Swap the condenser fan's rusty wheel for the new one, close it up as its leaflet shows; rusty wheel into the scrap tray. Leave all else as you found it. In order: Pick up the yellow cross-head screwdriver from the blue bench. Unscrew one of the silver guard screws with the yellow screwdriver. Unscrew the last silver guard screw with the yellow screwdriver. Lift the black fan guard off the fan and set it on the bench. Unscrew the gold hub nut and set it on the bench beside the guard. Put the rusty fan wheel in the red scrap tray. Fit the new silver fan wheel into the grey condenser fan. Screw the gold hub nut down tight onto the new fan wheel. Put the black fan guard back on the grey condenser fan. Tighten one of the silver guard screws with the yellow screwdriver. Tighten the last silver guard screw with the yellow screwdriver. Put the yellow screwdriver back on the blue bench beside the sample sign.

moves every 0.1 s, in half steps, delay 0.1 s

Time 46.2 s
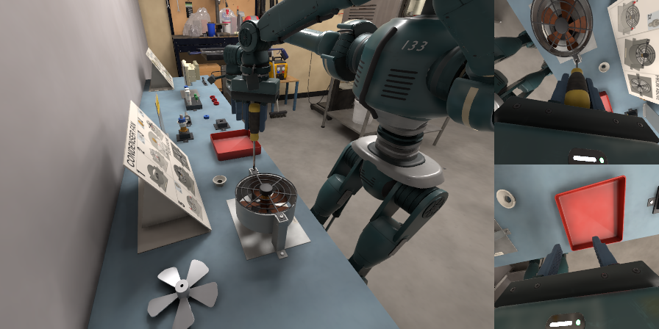C533 R486580462501600500469500595058e529511521 L502561392500600500405500531030e554479346

hold
L502496500
L500488500500508500500
L500488500500548500500
L500492500500592500500
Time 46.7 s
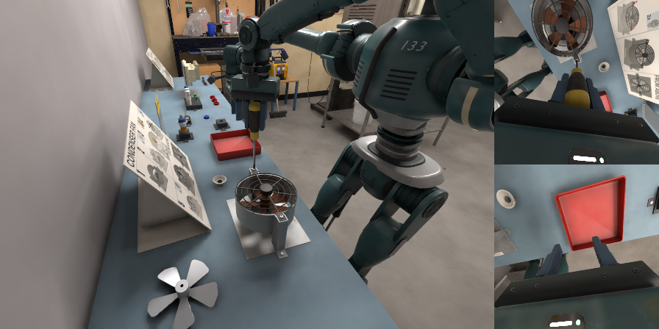C533 R486580462501600500469500595058e529511521 L502559392500600500407500536030e554479346

L500500498500614500500e490520480
L500500498500620500500
L502500500500620498500
L502500500500620498500
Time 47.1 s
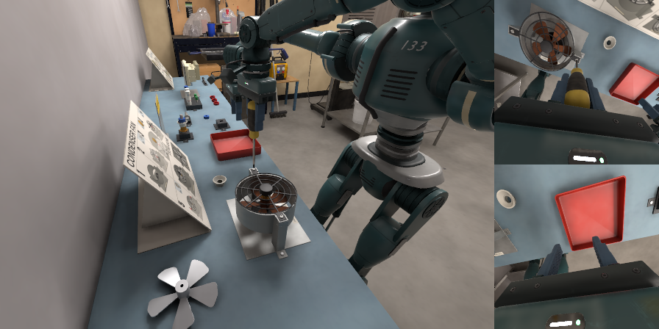C533 R486580462501600500469500595058e529511521 L502559392500600500463500593030e552483341

L500500500500620500500
L500500500500620500500
L500500500500620500500
L500500500500620498500e492522490
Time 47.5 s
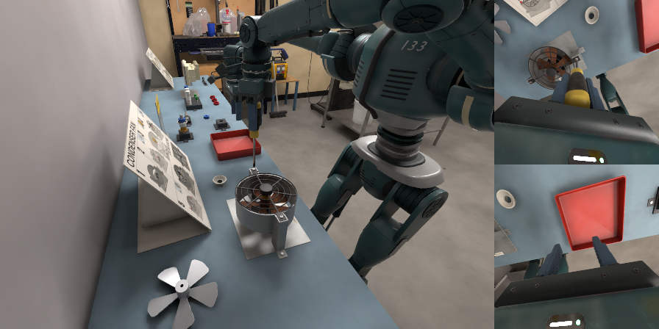C533 R486580462501600500469500595058e529511521 L503559392500600499546500589030e550489337

L500500498500622498500
L498500500500620500500
L500500500500620500500
L500500500500622498500
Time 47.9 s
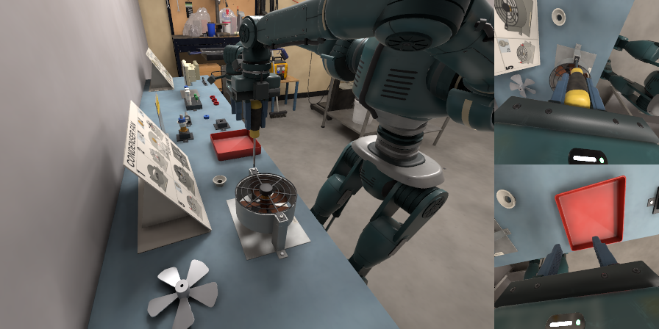C533 R486580462501600500469500595058e529511521 L502559392500600499598500521030e549494334

L500500500500620498500e496518494
L498500500500620498500
L498498500500620498500
L498498500500622498500
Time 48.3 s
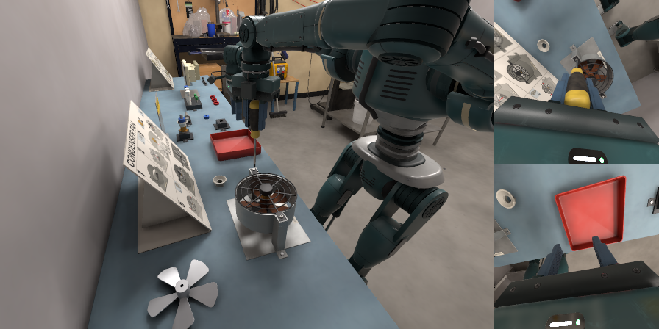C533 R486580462501600500469500595058e529511521 L502559392500600499579500438030e547498333

L498500500502620500500
L500500500502622500500e496514496
L500500500500620498500
L500500502500614498500
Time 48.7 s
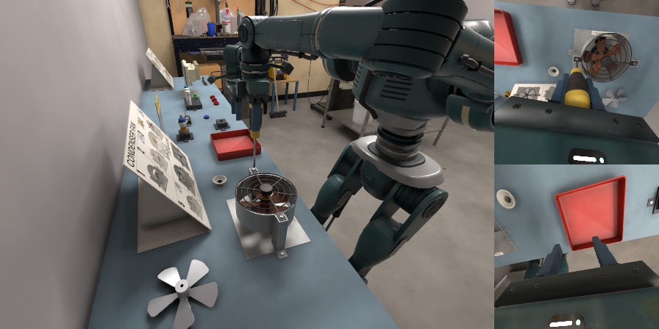C533 R486580461501600500469500595058e529511521 L502559392500600500504500400030e546503332

L500510502500572500500
L500516500500520500500
L500512500500456500500
L502508500500408500500
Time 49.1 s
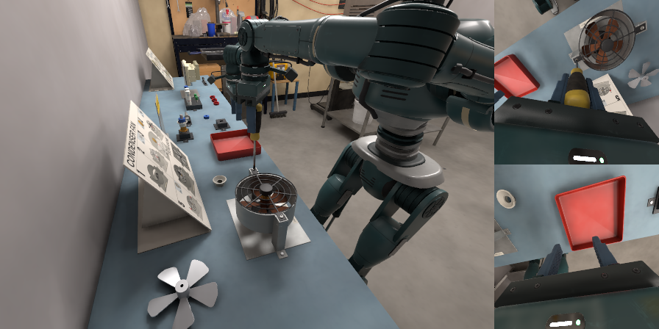C533 R486580462501600500469500595058e529511521 L502560392500600500466500406030e546505331

L502506500500382500500e504482502
L502506500500378500500
L502506500500378500500
L502506500500378500500
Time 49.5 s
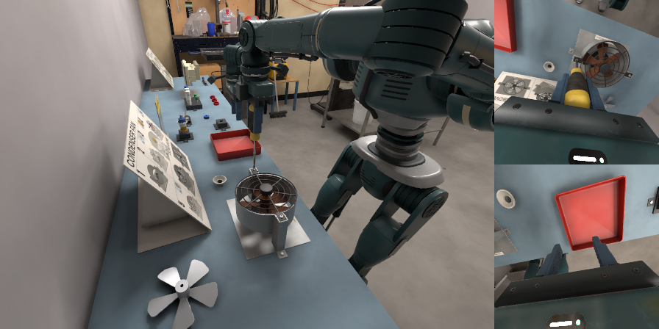C533 R486580462501600500469500595058e529511521 L502560392500600500546500411030e546502332

L502506500500378500500
L502506500500378500500e504480506
L502506502500376500500
L502506502500376500500
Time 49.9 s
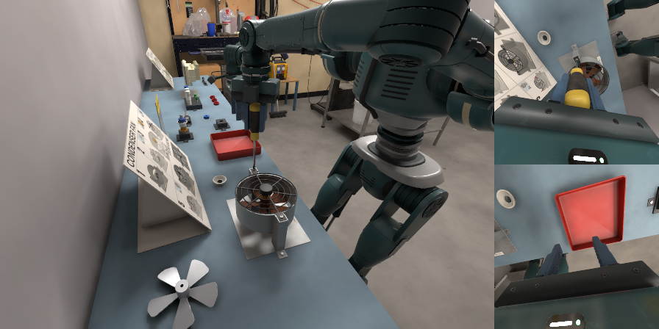C533 R486580462501600500469500595058e529511521 L502560392500600500597500477030e547499333

L502506502500376500500
L502506500500376500500e508476510
L502506502500376500500
L502506502500376500500
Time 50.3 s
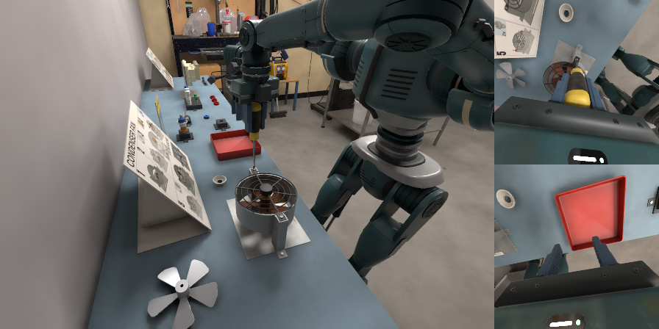C533 R486580462501600500469500595058e529511521 L502560392500600500579500561030e548494335

L502506502500378500500
L502506502500378500500
L502506502500378500500e508472518
L500506502500378500500
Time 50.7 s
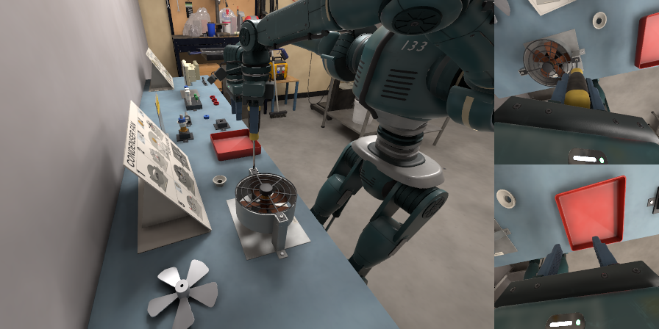C533 R486580461501600500469500595058e529511521 L502560392500600500505500600030e550489337

L500506500500378500500
L500506500500376500500
L500506500500378500500
L500506500500384500500e513472530
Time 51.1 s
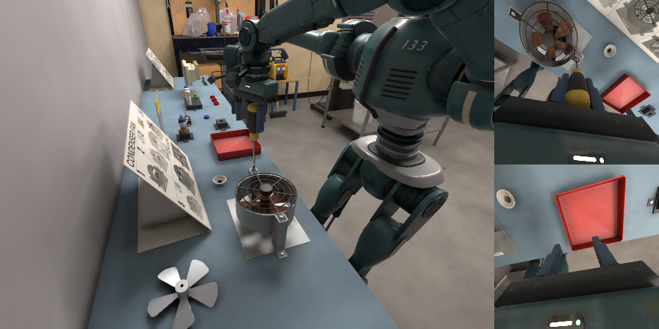C533 R486580462501600500469500595058e529511521 L502560392500600500427500568030e552484341

L500506500500426500500
L502506500498470500500
hold
hold
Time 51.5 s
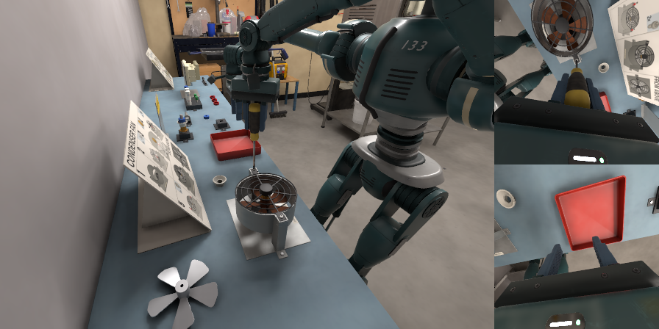C533 R486580462501600500469500595058e529511521 L502561393500600500405500531030e554480345

L500496498
L500488500500506500500
L502486500500548500500
L502494500500592500500
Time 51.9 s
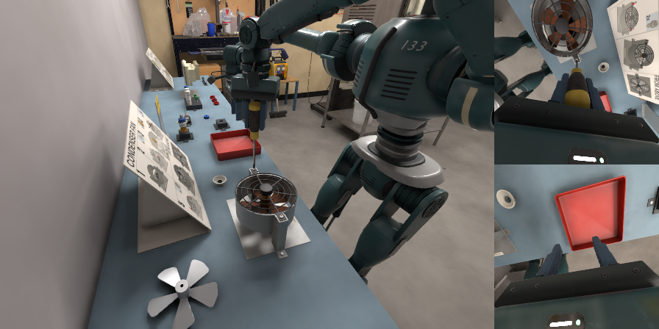C533 R486580462501600500469500595058e529511521 L502559393500600500407500535030e554479345

L500500498500616498500
L498500498500620498500
L498500500500618500500
L500500500502620500500
